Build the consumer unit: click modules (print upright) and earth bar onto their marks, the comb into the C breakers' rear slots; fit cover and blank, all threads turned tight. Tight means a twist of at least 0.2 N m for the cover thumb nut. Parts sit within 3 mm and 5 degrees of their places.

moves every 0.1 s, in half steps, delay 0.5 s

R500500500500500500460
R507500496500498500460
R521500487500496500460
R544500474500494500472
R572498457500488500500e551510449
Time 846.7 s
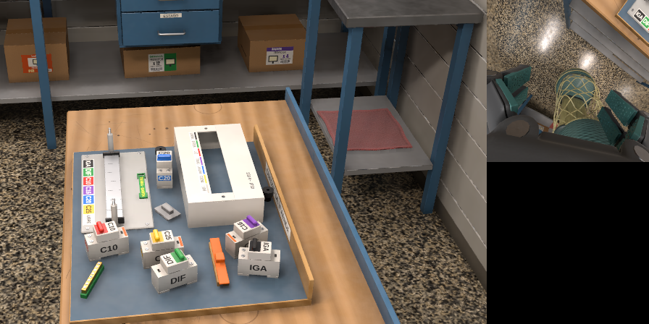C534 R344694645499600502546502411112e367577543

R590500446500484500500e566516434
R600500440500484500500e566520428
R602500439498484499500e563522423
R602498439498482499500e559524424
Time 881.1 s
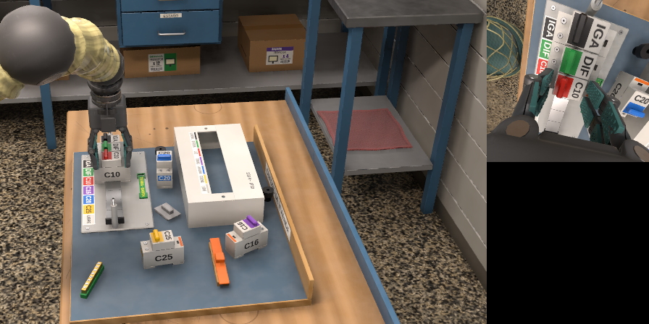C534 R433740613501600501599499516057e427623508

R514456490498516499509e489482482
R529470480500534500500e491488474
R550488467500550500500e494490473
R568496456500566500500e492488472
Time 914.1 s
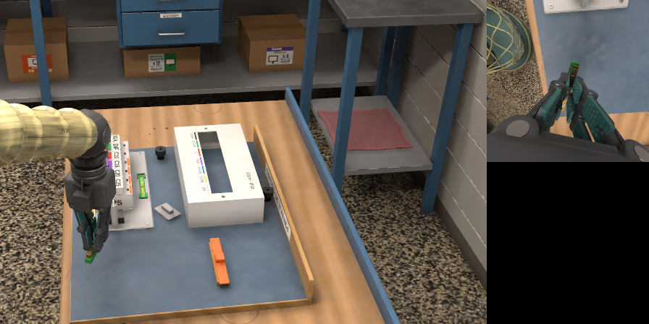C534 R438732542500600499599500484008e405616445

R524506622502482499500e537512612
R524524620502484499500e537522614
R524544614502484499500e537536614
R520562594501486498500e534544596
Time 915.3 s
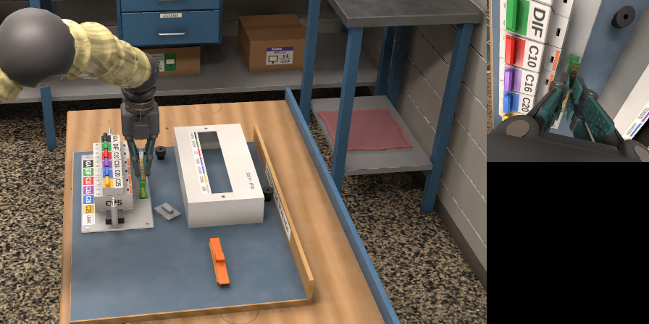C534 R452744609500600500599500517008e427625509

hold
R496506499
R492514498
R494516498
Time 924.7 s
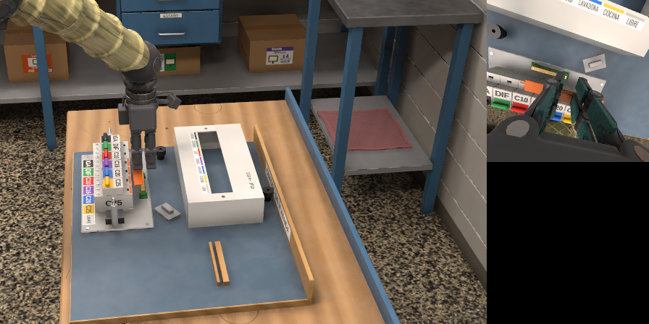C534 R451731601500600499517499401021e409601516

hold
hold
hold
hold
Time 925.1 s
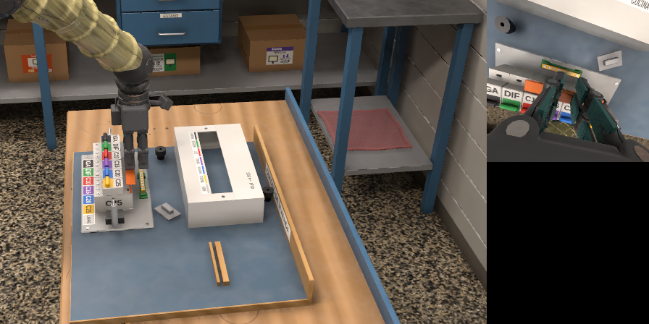C534 R449734604500600500517500401021e410602518

hold
R500500500
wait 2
R498506499
R496514499
R496516499
R498516499
R498514499
R498514499
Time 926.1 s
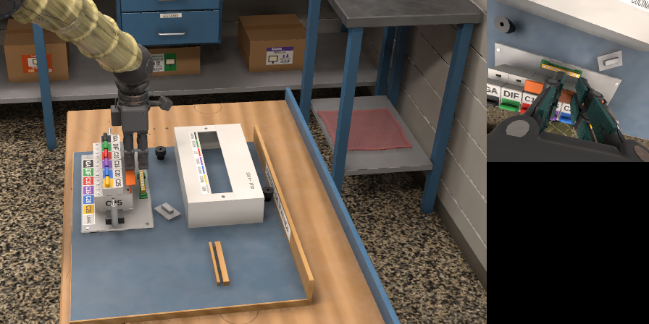C534 R449734604500600500517500401021e410602518

R500516500
R500520500
R500530500
R500538500e511516512
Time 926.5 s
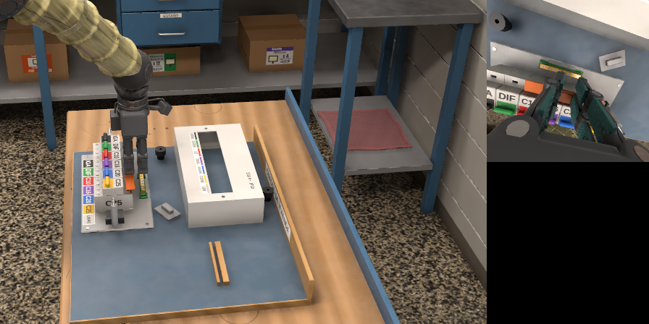C534 R448738604500600500517500401021e411603520

R500538500e509514511
R500536500
R500528500
R500520500
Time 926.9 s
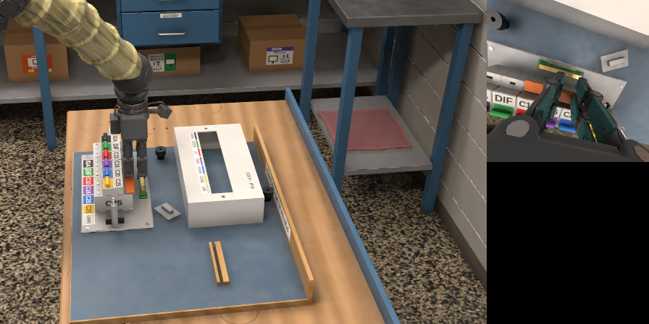C534 R448739604499600500517500401021e412604521

R500512500
R500508500
R500506500
hold
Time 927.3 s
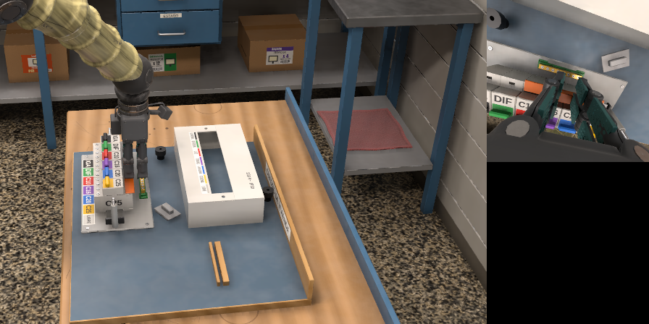C534 R448740604499600500517500401021e412605520

hold
R500500500500500500500
hold
hold
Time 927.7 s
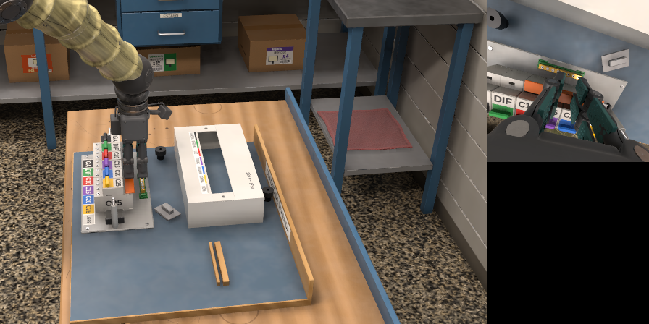C534 R448740604499600500517500401021e412604520

hold
R500500500500500500513
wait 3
R499496502
R499486502499500498500
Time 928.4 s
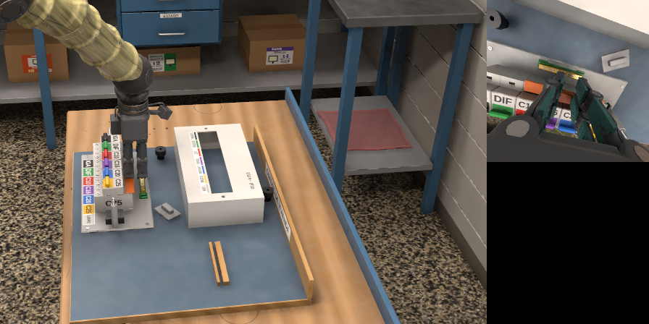C534 R448740604499600500517500401021e412604520

R500474500
R501464498501498498500
R508466488500490500514
R524480470500476500500e515510452
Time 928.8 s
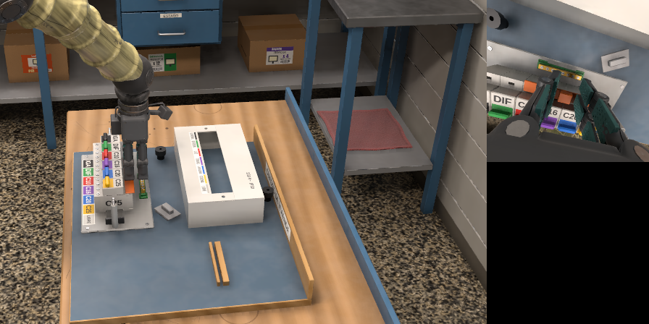C534 R448740604499600500517500401034e412604520

R540500451500462500500e530526434
R554514433499448502500e539540420
R557528430499442502500e541548420
R547546441500452500500e539550441
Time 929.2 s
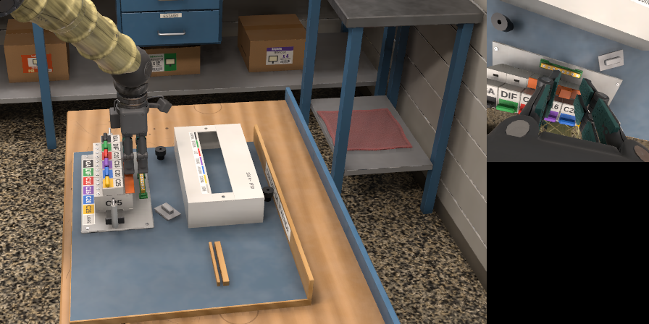C534 R448734603500600500518500402034e409601517

R533552460500466500500
R517542480500482500500
R506524494499492498500
hold
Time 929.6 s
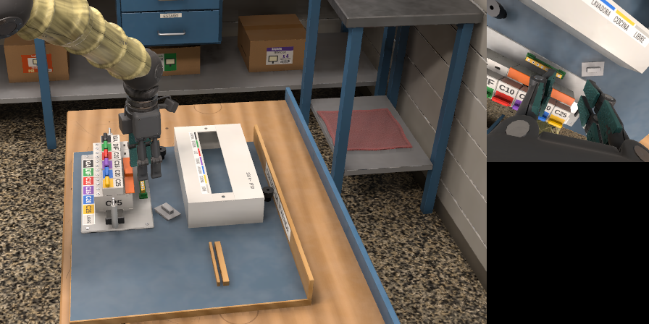C534 R459735589500600500553500415048e417609501

R498500501500500500500
hold
hold
R500508500
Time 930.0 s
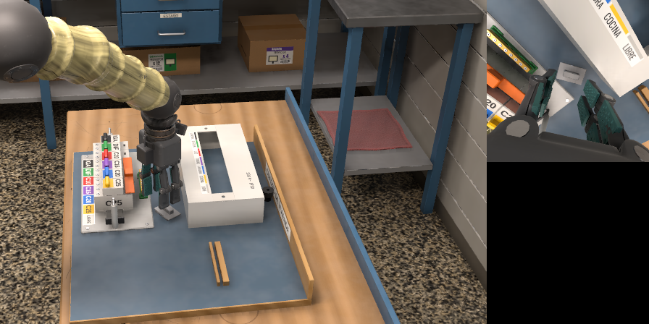C534 R464744584500600500567500426048e422616496

R500516500500502500500
R500524500
R500528500
R500524500
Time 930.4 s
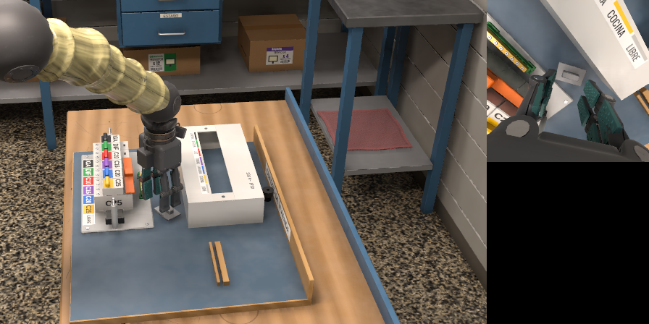C534 R464744584500600500567500426048e422616496

R500514500e506510502
R500506500e504506499
Re500502500
hold
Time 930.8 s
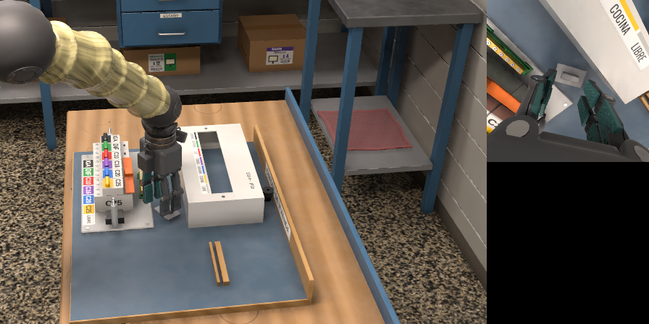C534 R465748583500600500567500425048e423618498

R498498501500500500474
hold
hold
hold
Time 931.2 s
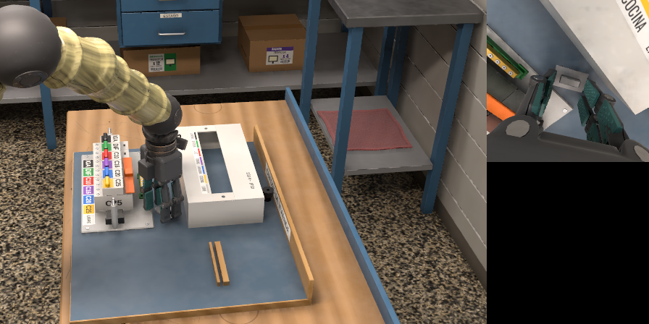C534 R465751583500600500567500425048e424619499

hold
hold
R500490500
R501480498
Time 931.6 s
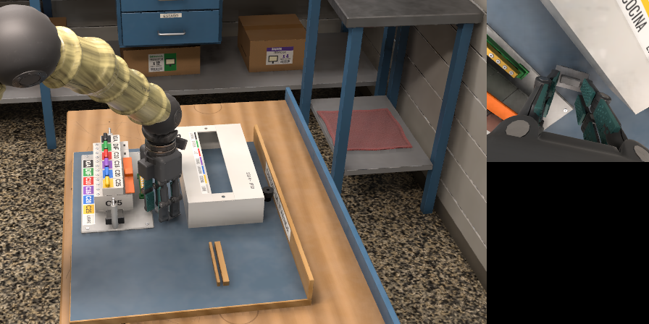C534 R464751583500600500567500425031e424619499

R503482484
R509490465e498498466
R517496438e498502445
R523498417e494502429
R520498414e490504428
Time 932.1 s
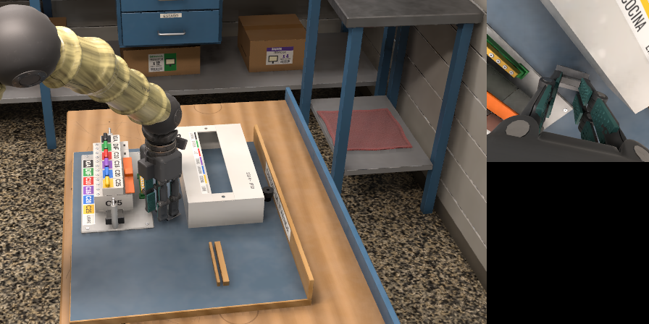C534 R465750583500600500567500425031e423618498

R516500426498500499500e491504441
R514500448e494504458
R509500469
R504508487
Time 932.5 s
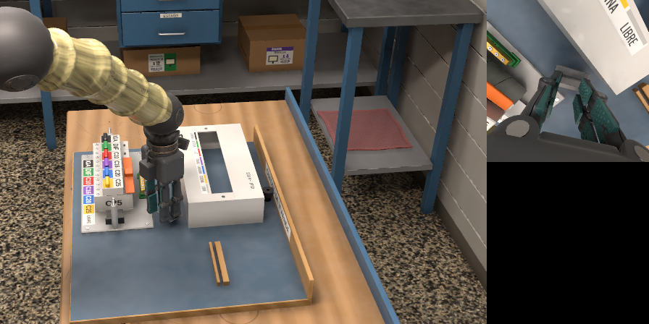C534 R467748573500600500567500425031e422618486

R501514498
R499514502
R499510502
R498506499
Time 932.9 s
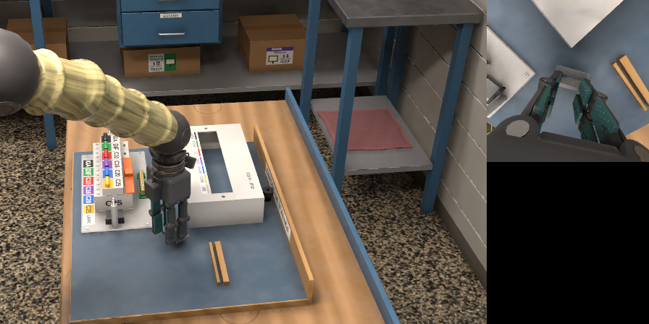C534 R471748558500600500567500425031e421619476

R498504499
hold
hold
R500502500500500500513
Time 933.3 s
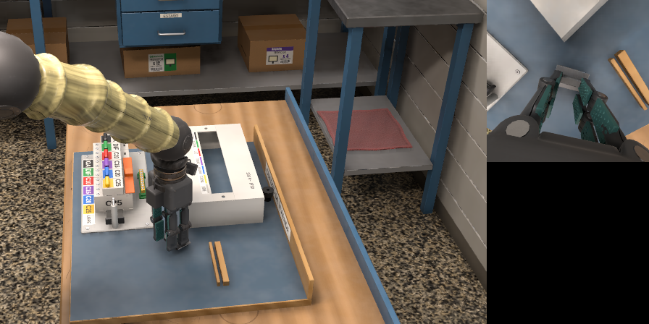C534 R471751558500600500567500425031e421619477

hold
hold
hold
R498492501
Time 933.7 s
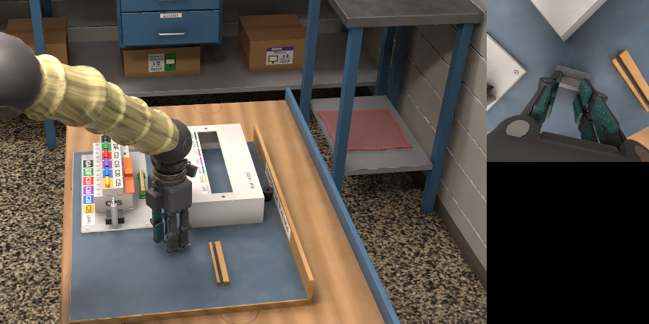C534 R471751558500600500567500425031e421620477

R498480501
R503460505499502502500
R512436510497508503500e488484498
R528420523491516508497e494484521
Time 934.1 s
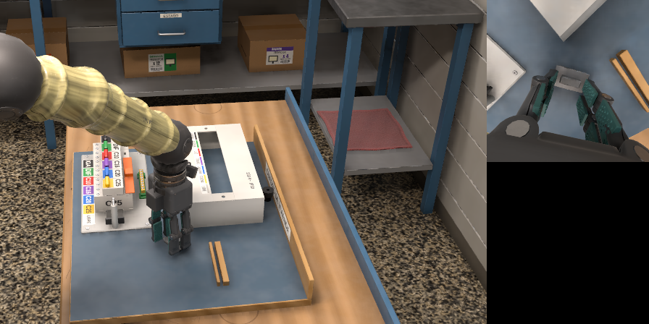C534 R471752558500600500567500425044e422620477

R547420539487528515500
R562436557485538523500
R575456569485546529500e541540613
R575478569487546529500e549562613
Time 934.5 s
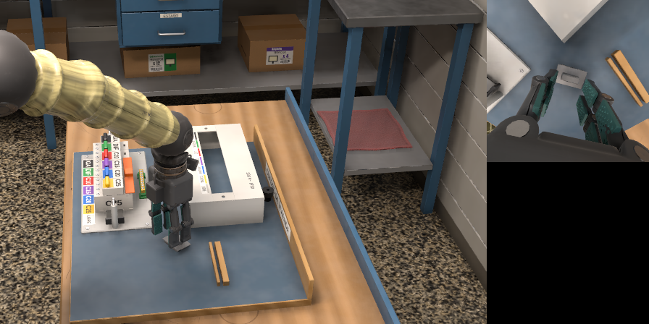C534 R473741559498600498563500423043e419617476

R567494560490542526500e545570599
R549500546494532521500e534564575
R531502530496520513500
R516502515498510506500
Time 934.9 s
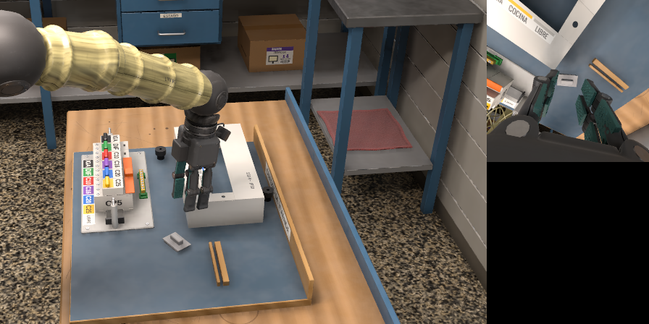C534 R485728570482598492542500409041e424619494

R506500508
R499500502500502500500
hold
hold
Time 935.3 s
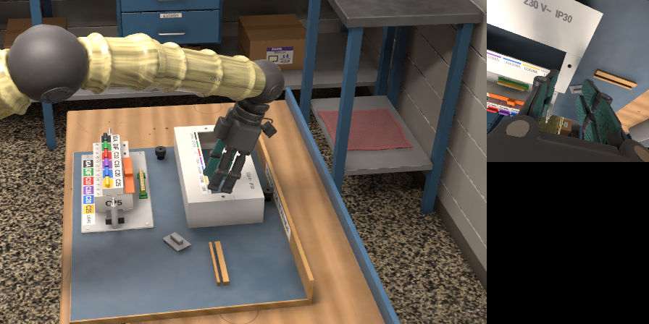C534 R497727580463593493518500402041e431632511

R501506498
R499514498
R499526498
R498536499
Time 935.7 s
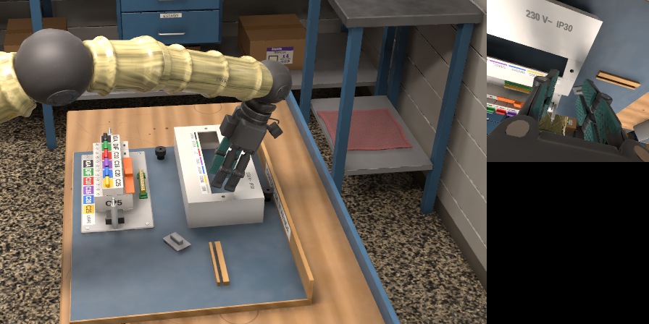C534 R497728580463593493517500401041e432633512

R498538499
R498532499
R498520499
R498510501
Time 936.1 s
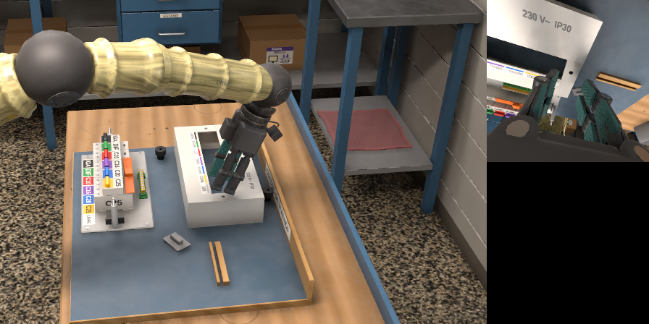C534 R497731580463593493517500401041e432634512

R499504502
hold
hold
R498500501501500498476
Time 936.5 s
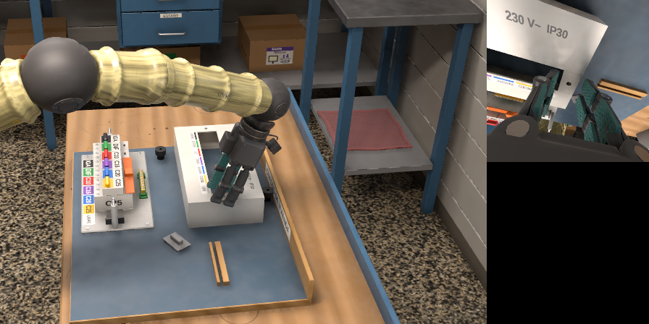C534 R497738580463593493517500401041e434637513

hold
R498498499
hold
R500498500
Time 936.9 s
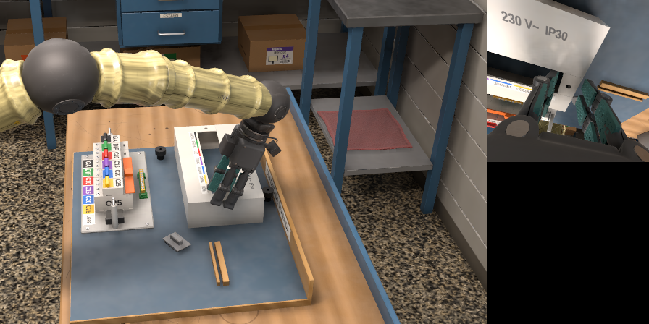C534 R497738580463593493517500401041e434638513

hold
hold
hold
hold
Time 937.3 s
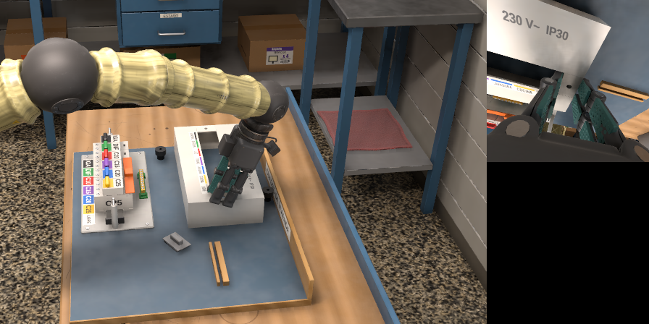C534 R497739580463593494517500401027e434637512

hold
R498496501
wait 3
R500490500
R496480501
R481464501e492478479
R462448495
R438432490
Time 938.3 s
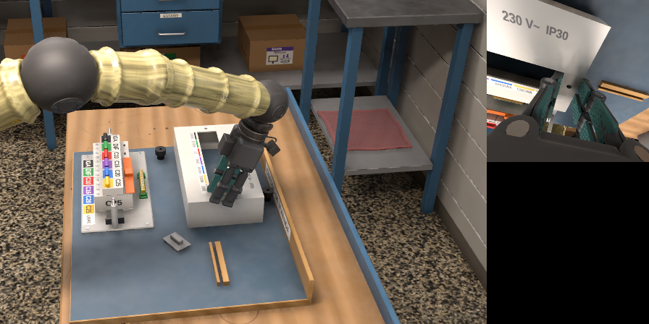C534 R497738580464593493517500401027e433637513

R418426488
R405432488e458430439
R402444485e458438439
R400458484e459446442
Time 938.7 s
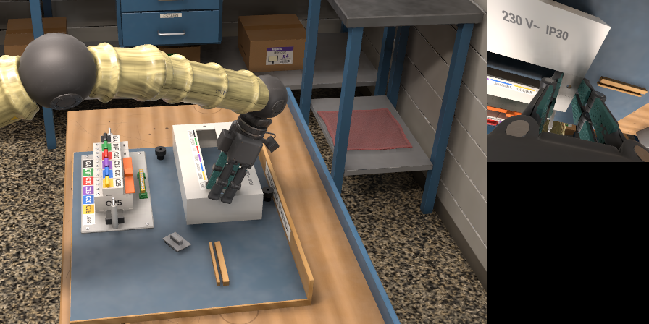C534 R493732579464593492517498401027e431631510

R400472484e462454447
R400490484e466464452
R402510485e473474458
R410534485e485486468
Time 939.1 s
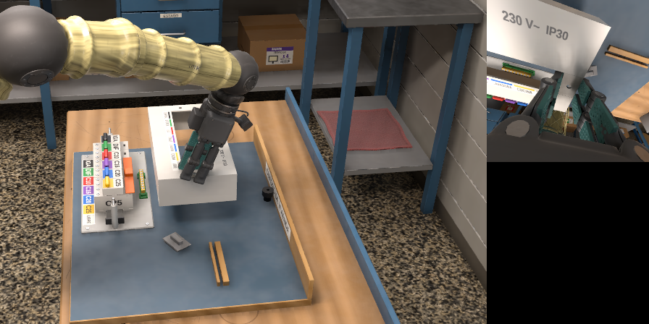C534 R476719577465593492517498401027e422615498

R428550489e498500480
R450560493e509512492
R470558497e515518500
R485542500e515518500
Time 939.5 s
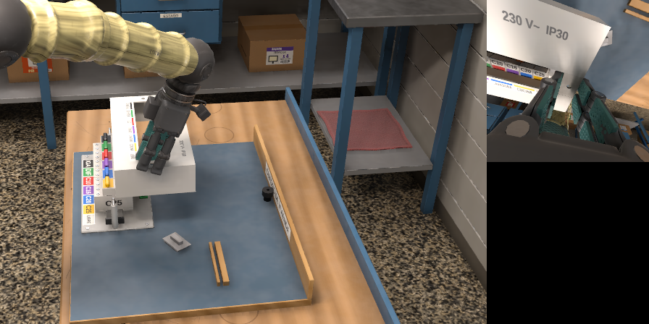C534 R452716573464593493517499401027e413606489

R496524501
R500508500
hold
hold
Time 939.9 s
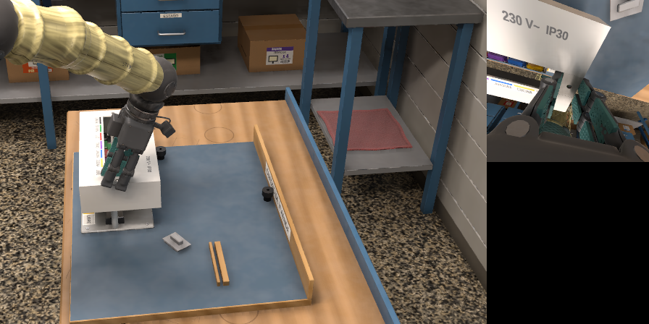C534 R441727571464593492517498401027e414607488

R500498500504500501500
hold
hold
R499502502
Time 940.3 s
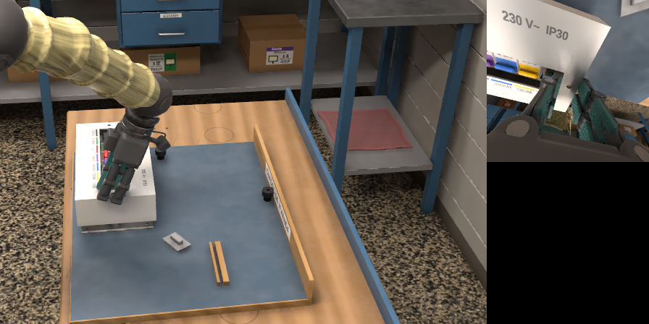C534 R440732571463593493517499401027e415608489

R499504504
R499506502504500501500
R500504500
R500506500
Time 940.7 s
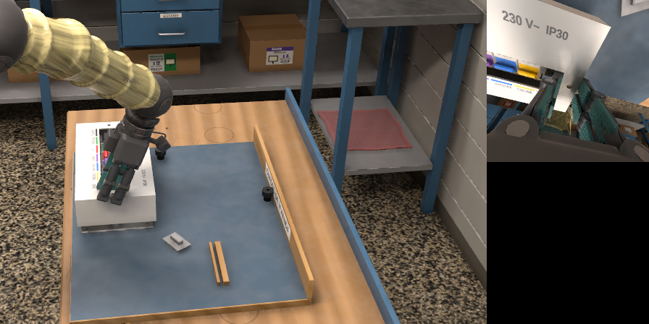C534 R440732571463593493517499401027e416609488

R499506502
R499508502
R499508502
R500508500
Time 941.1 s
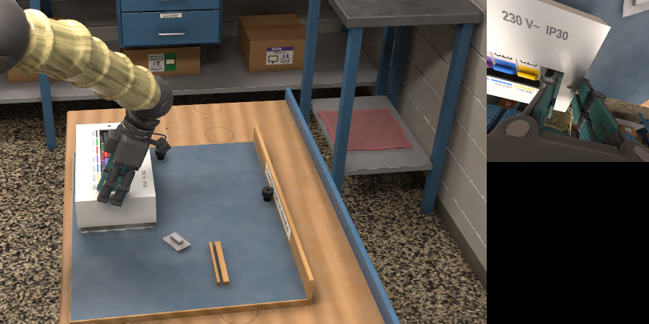C534 R440734571463593493517500401027e416610488

R500508500
R498506501
R498504501
R500502500
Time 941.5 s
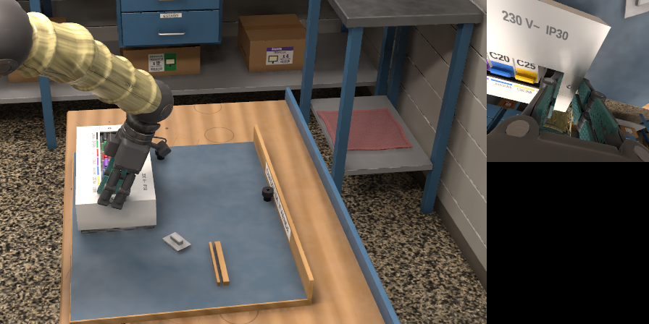C534 R440736571463593493517500401027e417610489

R500502500
hold
hold
R499500502500500500513
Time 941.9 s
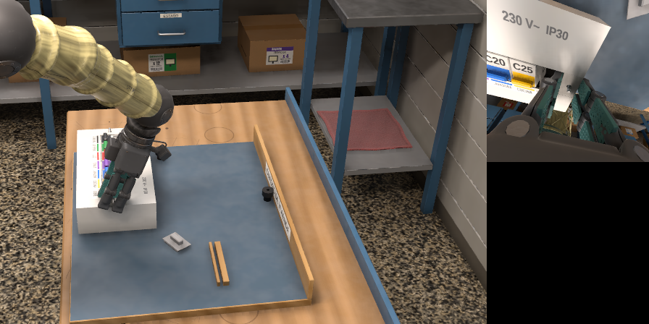C534 R440738571463593494517500401027e418611490

hold
hold
hold
R498492499
